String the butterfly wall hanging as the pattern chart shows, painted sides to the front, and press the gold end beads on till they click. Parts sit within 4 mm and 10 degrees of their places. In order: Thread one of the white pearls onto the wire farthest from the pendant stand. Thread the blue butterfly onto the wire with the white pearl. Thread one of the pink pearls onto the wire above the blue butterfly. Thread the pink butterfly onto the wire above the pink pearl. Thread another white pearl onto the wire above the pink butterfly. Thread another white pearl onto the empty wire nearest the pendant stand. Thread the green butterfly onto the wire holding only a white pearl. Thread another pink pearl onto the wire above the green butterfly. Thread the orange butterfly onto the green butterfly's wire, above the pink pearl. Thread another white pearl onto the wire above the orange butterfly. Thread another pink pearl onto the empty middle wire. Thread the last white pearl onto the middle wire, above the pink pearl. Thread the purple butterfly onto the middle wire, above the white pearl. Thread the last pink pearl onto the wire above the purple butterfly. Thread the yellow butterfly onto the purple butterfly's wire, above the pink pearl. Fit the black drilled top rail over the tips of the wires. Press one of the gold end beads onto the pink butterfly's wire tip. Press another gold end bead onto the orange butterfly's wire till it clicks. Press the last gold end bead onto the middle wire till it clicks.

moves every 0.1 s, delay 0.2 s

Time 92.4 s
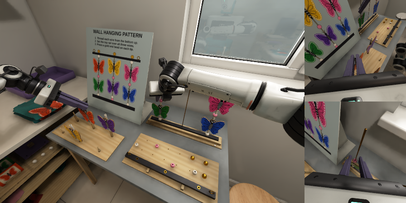C537 R511591375494579562600500509028e570535282 L423594362567571524534500406008e371543271

R500489486500499500500 L500485500
R499489479500498500500 L500479500
R492494472500496500500e515490495 L500475500
R486502468500494500500 L501472500
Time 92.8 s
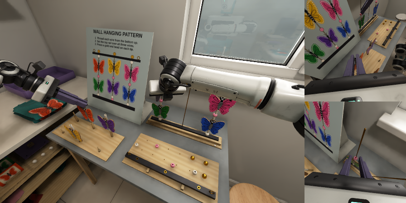C537 R511587368493578562599501511028e575532281 L423587362567571524534500406008e371542271

R480515466499493500500 L503471501
R476524466499493500500 L508469502
R474530467500493500500 L515468503
R473532468500494500500 L524466504
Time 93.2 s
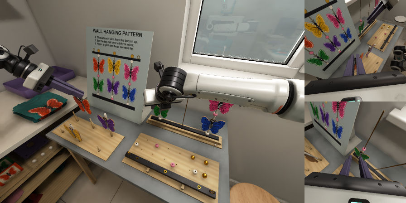C537 R502592354487578561598501521028e579532280 L424574362566571524534500406008e372540273

R473534470499494500500 L531465505
R473534471499494500500 L535465505500499500500
R475533473499495500500 L538466506
R478529476500496500500e486514502 L539468506e517490521
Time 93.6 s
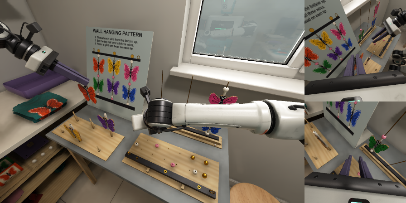C537 R490607340481578559595500530028e575540281 L437558364566571524534500406008e376539280

R485521483500497500500 L540470506e518487522
R490513490499497500500 L541470505
R495507495 L543471505
L543473505500500500500
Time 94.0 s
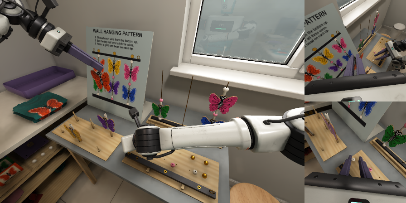C537 R483617332478579558594500535028e570545282 L455544367566571524534500406008e385534290

L543474505
L544475505
R500499500 L545476505
L546478505
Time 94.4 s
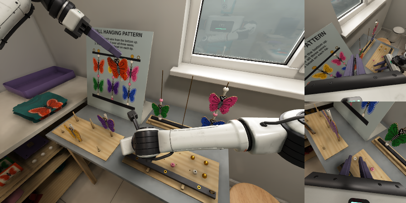C537 R483617332478579557594501535028e570545282 L475532369566571524534500406008e398527300

L547480505
L547483506
L546488506
L543494505500499500500
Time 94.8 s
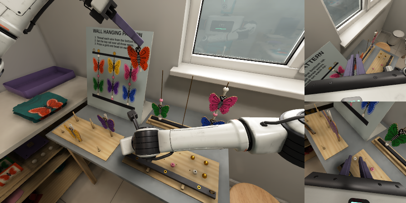C537 R483617332478579557594501535028e569545282 L495523371566571523534499406008e414520307

L535499504
L526503504
L516505503
L509505501
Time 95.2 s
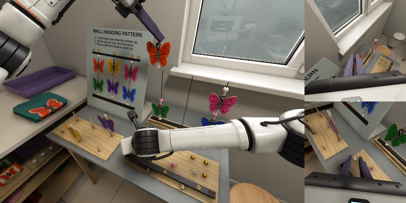C537 R483617332478579557594501535028e569545282 L511523373565572524535499406008e426516310

hold
hold
hold
L500501500
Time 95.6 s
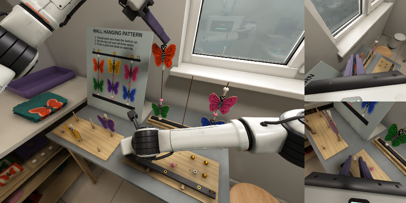C537 R483617332478579557594501535028e570545282 L514524373566571524535499406008e427517310

L500502501
L500503501
L500504500
L500504500
L500504500
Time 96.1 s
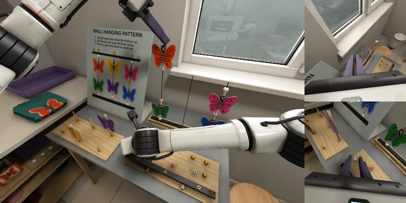C537 R483617332478579557594501535028e570545282 L514525374566571524535499406008e427518310

L500504500
L500503500
hold
hold
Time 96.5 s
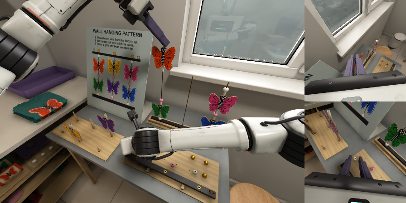C537 R483617332478579557594501535028e570545282 L514527374566571524535500406008e426519311

hold
R499505502 L500507500
R499510504 L500515500500499500500
R498516506 L499525500
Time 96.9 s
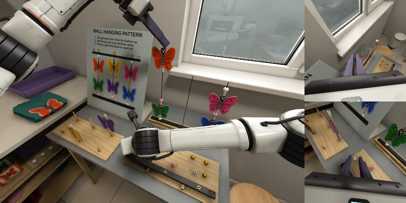C537 R483618332478579557594501535028e569546282 L514528374566571524535500406008e426519311

R497519508501500500500 L499533500500499500500
R497519508 L500539500500498500500
R498515507 L500540500
R498509505 L500540500500499500500e487517498
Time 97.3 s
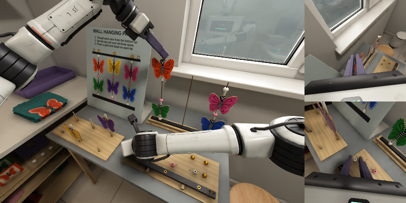C537 R482626335478579558594500535028e567551282 L514542374565572526537500407008e420527311

R498505503500500500472 L500539500500499500500
L500532500500499500500
L500523500500499500500
L500514500
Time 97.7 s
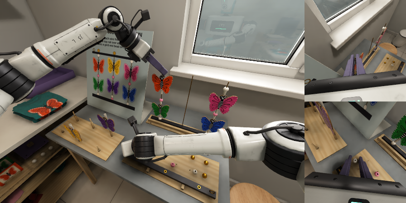C537 R481628337478579558594500535018e565552282 L514558374564571527539500408008e415535310

L500507500500499500515
hold
hold
L500500500
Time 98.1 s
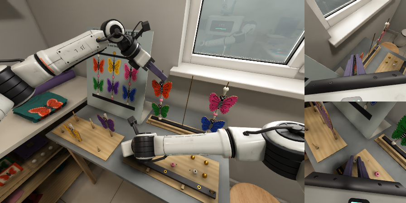C537 R481628337478579558594500535015e565552282 L514562374564571528540500408008e414536310

hold
hold
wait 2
R500496500 L497497499
R500491500 L493494497
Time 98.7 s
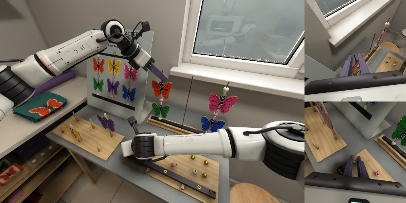C537 R481628337478579558594500535015e565552282 L514562374564571528540500408023e414536310

R501484501 L487489494
R502476502e503483502 L482487492500499500500
R504468505500501499500e504476502 L474490490500498500500
R506462508500502500500 L468496488500497500500
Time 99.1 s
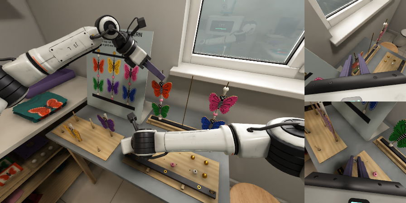C537 R481621337478579558594500535015e567548282 L508558371564571529541500409023e409535308

R508457512500503500500 L462505486500496500500
R509454514 L460513484499495500500
R510453515500503500500 L459518484499496500500
R512454517500503500500 L459521484500497500500
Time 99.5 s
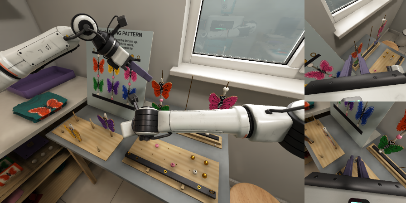C537 R485602342480579558595500532015e569537282 L492560365562571533547500412023e394537299

R513455517500503500500 L460522484500497500500
R513455517500503500500 L460522483499497500500
R514455518500503499500 L461522483499497500500
R515456519500504499500e498477496 L461523484500498500500
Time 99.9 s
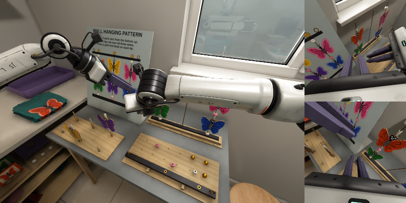C537 R490582349482579559596500528015e571528281 L474569358561571536551500414023e379540284

R516457520500504500500e497478496 L461523483500498500500
R517458522501504500500 L461523483500497500500
R519460523501505500500 L464521484
R520462523500506500500 L468519486499498500500
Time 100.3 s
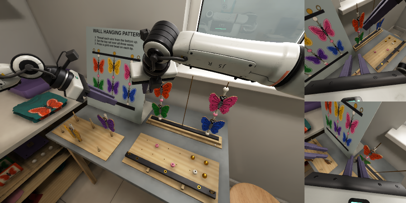C537 R497562358486579560597500522015e570518279 L456579350559570539555500417023e369539266

R521468524500506500500 L477514490
R521477525501506500500 L485509493500499501500
R518488522501505500500 L493504497
R514497517501504500500
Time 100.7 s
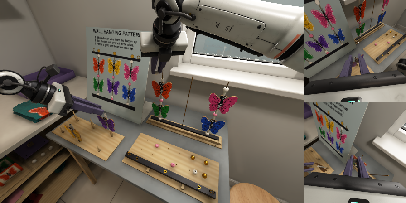C537 R506548369491579561599500513015e566513279 L446586345558571541557500418023e365536255

R509502512 L500501500499500500500
R505504507
hold
R501501501
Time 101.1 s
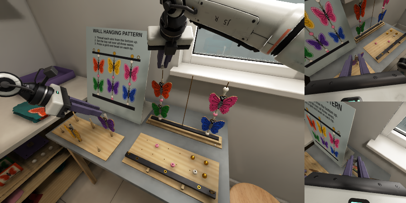C537 R511548374494579561599500510015e564514279 L445586345558571540557500418023e365536255

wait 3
R500501500
R500502500
R500504500
R500505500
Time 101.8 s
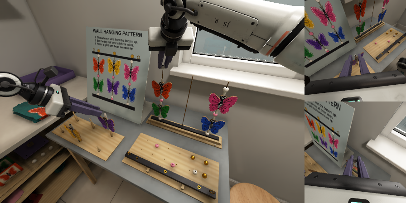C537 R511549375494579562599500510015e564514279 L445586345558571540557500418023e365536255

R500504500
R500504500
R500503500
R500502500
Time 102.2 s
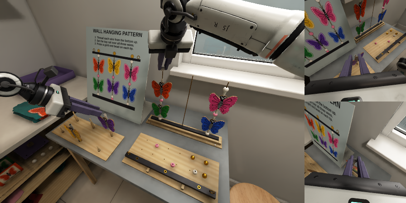C537 R511550375494578562599500510015e565515279 L445586345558571540557500418023e365536255

hold
hold
hold
R500505500
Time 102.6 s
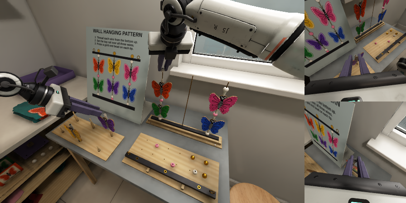C537 R511551375494579562599500510015e565516279 L445586345558571540557500418023e365536255

R500511500
R500515500
R500515500
R500511500
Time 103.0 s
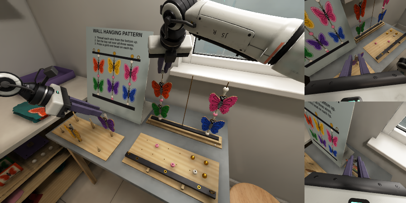C537 R511555375494579562599500510015e566517280 L445586345558571540557500418023e365536255

R501506500500500500513
R500503500
hold
hold
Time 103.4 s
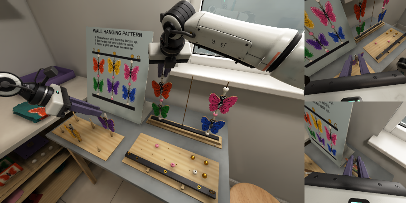C537 R511559375494578562599500510015e567519280 L445586345558571540557500418023e365536255

hold
hold
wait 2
R500497497
R501494492
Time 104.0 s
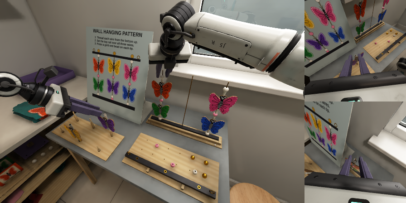C537 R511559375494578562599500510028e567519280 L445586345558571540557500418023e365536255

R502490486
R502490480
R500497475
R498509471
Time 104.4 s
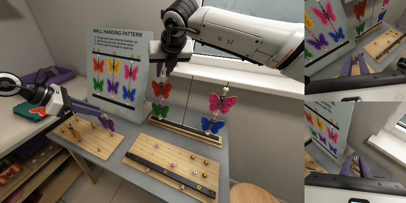C537 R511555369494578562599500510028e572516279 L445586345558571540557500418023e365536255

R497523470
R497534471
R496541473
R495543475
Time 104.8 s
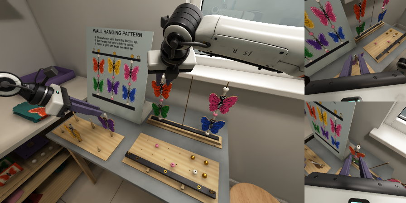C537 R510564356494578562600500510028e580518277 L445586345558571540557500418023e365536255

R495544477
R496545478
R496545478
R496545478e498518503
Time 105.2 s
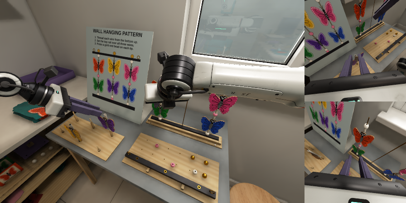C537 R508584345494578562599500510028e583527278 L445586345558571540557500418023e365536255

R496545479e497519503
R497544480e498521502 Le500500500
R498542481499500500500 L500500500
R498537483
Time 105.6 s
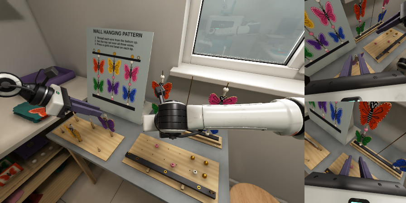C537 R507604336494578562600500510028e583536279 L445587345558571540557500418023e365536255

R498527488
R498517492
R499508496
hold
